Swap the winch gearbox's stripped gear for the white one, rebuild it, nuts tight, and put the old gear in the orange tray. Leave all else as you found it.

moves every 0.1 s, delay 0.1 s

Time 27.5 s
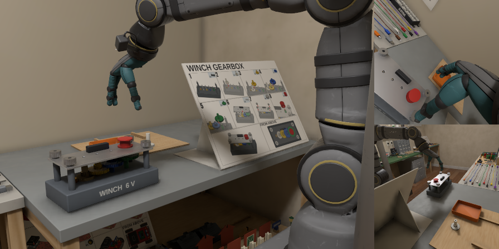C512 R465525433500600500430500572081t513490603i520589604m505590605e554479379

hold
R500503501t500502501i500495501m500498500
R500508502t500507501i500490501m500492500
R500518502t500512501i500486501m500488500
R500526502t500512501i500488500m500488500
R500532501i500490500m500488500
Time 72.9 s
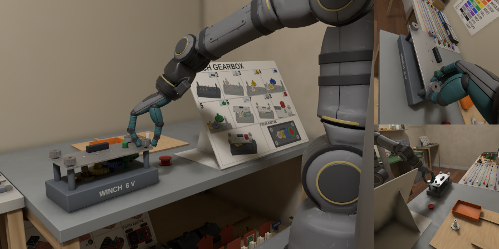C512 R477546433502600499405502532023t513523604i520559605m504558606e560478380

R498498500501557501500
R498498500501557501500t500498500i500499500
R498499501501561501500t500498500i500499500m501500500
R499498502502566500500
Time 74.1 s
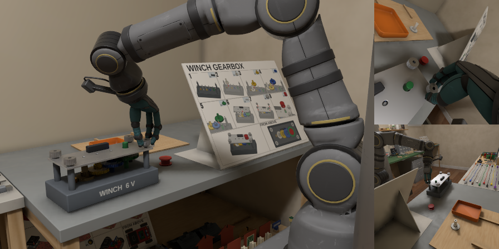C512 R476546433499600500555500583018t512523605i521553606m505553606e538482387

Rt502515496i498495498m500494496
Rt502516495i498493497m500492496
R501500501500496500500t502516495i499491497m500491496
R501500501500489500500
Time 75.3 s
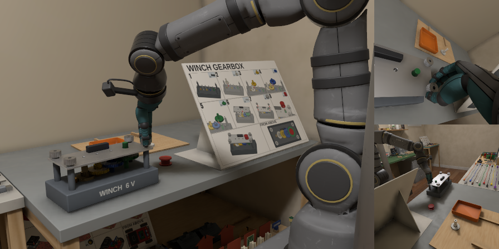C512 R476546433500600499476501597015t513525604i521553605m506552605e554478378

R500499500500452501500
R500499500500452501500
R500499500501452501500
R500499500501452501500
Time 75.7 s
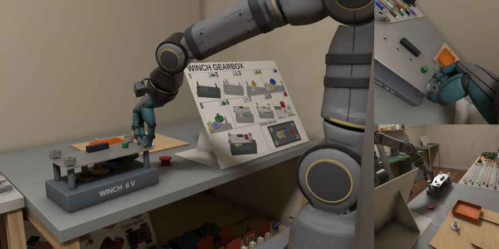C512 R476546433500600499430501572015t513526604i521553605m506553605e560478376

R500500500500452500500
R500500500500452500500
R500500500499451500500
R500499500499451501500
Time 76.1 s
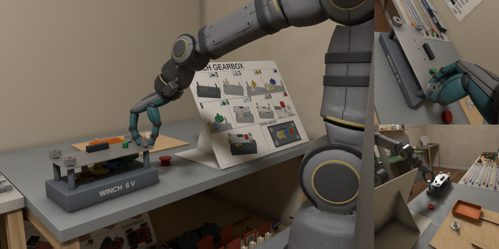C512 R476546433501600500404501527015t513526604i521553605m506553605e559478380

R500499500499451501500
R500499499499451501500
R500499499499451501500
R500499499499451501500
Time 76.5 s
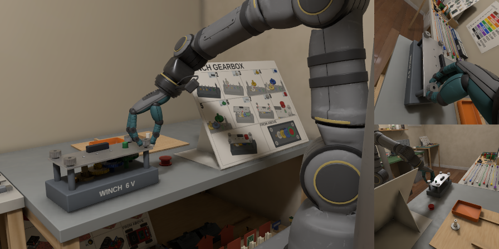C512 R476545433501600500402501481015t513526604i521553605m506553605e552479383

R500499500499455501500
R500500500500462501500
R501499500500473500500e477509511
R501499500
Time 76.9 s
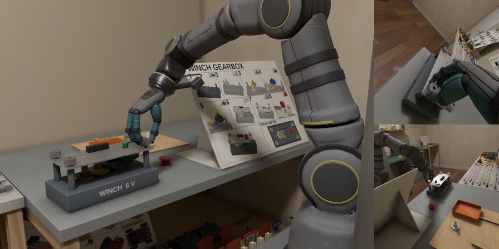C512 R476545433500600500424500435015t513525604i521553605m506553605e539482391

R501498500
R501497500
R501497500
hold
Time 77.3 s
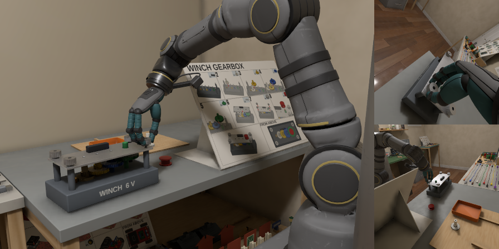C512 R476545433500600500428500431015t513525604i521553605m506553605e537483391

hold
R500499500
hold
hold
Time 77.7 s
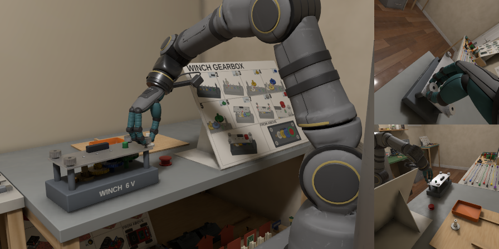C512 R476544433500600500428500431015t513525604i521553605m506552605e538483391

R500494502
R499489506500503500500
R497483517500514500500
R495481529500527500500
R492487540500539500500
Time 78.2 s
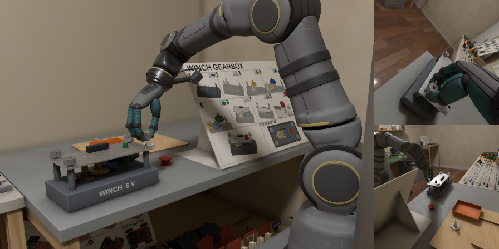C512 R475542434500600500425500434015t513525604i521553605m506552605e538483391

R491497547500547500500
R491514545500550500500
R493529540500552501500t503515495
R495542529500550501500
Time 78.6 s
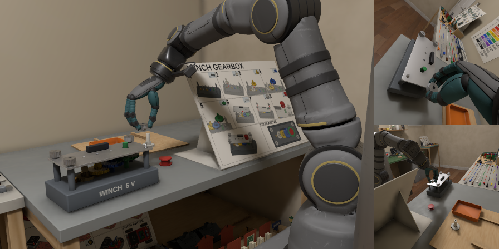C512 R473540447501600500403501474015t513525604i521553605m506552605e538483392

R497551519501546501500
R499555510501533500500
R500555505501519500500
R501546501e485506504
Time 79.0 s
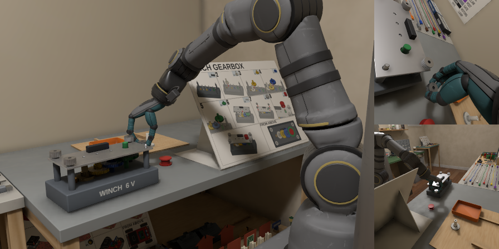C512 R471557455500600499404500527015t515525604i521553605m506552605e537483390

R501535501t500512497i498493498m499494498
R501521500t500504499i499498499m500498499
Rt500499500i500501500m500501500
Rt500499500
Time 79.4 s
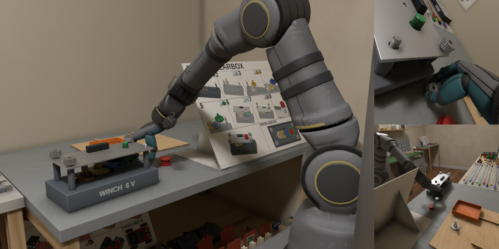C512 R471567455500600500405500531016t514524604i520553605m506552605e534485391

Rt500499500i500502500m500502500
R500500500t500498500i500502500m500502500
Rt500494500i500506500m500507500
Rt499494500i500506500m500508500
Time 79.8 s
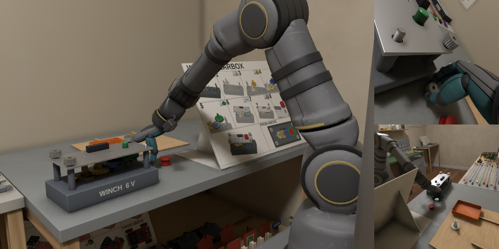C512 R471568455500600500405500531021t514522605i521556605m506555605e533485391

Rt499496500m500506500
Ri499502500
Rt499500500
Rt499500500
hold
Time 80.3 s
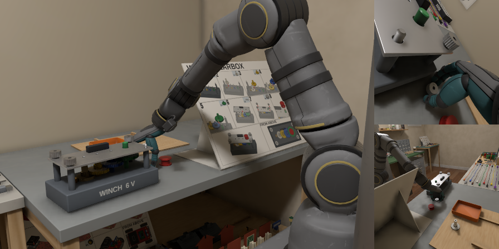C512 R471568455500600500405500531032t513517605i520561605m506562605e533485391

hold
R500494500
R501488500
R503480499
R506473498500501500500
R512465492500505500500
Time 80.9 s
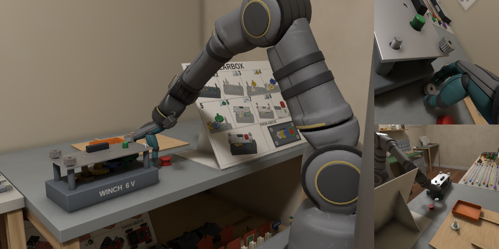C512 R471564455500600500405500531032t513517605i520561605m506562605e536483390

R517458486500511499500
R516451476500519499500
R511447470499526499500
R501446464500531500500
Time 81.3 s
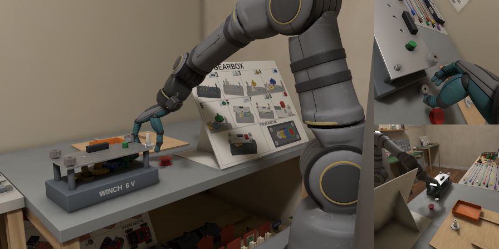C512 R476551450501600500410501543032t513517605i520561605m506562605e551479384

R490445461500535500500
R478448458502537501500
R469451456502538501500
R460459455502538501500
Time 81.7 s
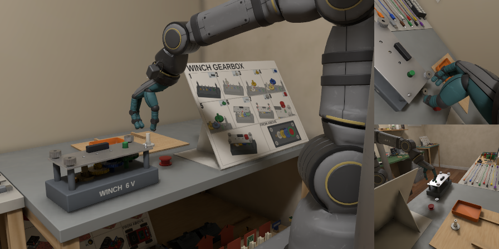C512 R474536439501600499427502569032t513517605i520561605m506562605e560479381

R453467455501538500500
R446477458500538500500
R440486461500537501500
R437499467500536501500
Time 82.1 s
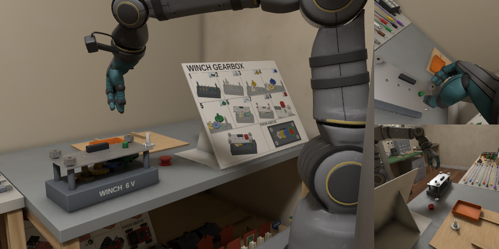C512 R458524423501600500466500594032t513517605i520561605m506562605e542480380

R436512473500534501500
R443524483500527500500
R453531493500519500500
R469534500
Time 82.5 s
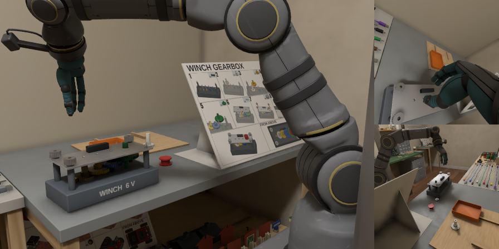C512 R441526414500600500498500600032t513517605i520561605m506562605e521489379

R483535502500505501500
R493531502
R498525501
R499516501
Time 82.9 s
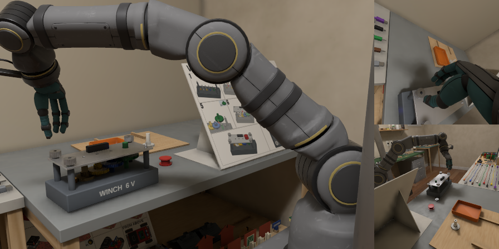C512 R433537414500600500508500600032t513517605i520561605m506562605e511498379

R500508501
hold
hold
hold
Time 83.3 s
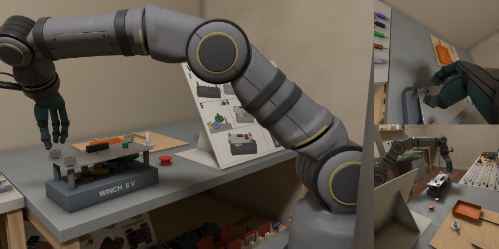C512 R433541414500600500508500600032t513517605i520561605m506562605e511498379

R501503501
R501506500
R501510500
R501512500t500503500i500497500m500497500
R501513501i500499500m499498500
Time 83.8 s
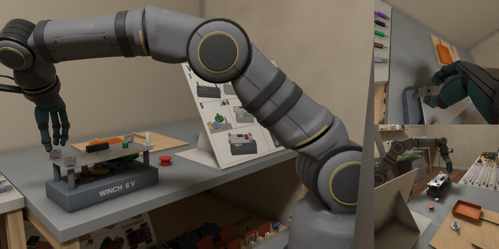C512 R433543414500600500508500600032t513517605i520561605m506562605e512497378

R501511501t500508499i500497500m499496499
R501507501t500501500i500499500m500499500
Rt500505499i500497499m500497499
Rt500499500i500499500m500499500
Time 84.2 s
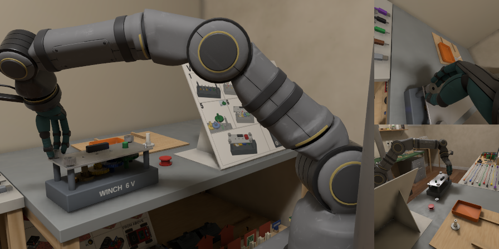C512 R433546414500600500508500600024t513522604i520558605m505559605e512497378

Rt500501500i500498500m500498500
Rt500498501i500497501m500496501
Ri500496500
Rt500499500i500495500m500495500
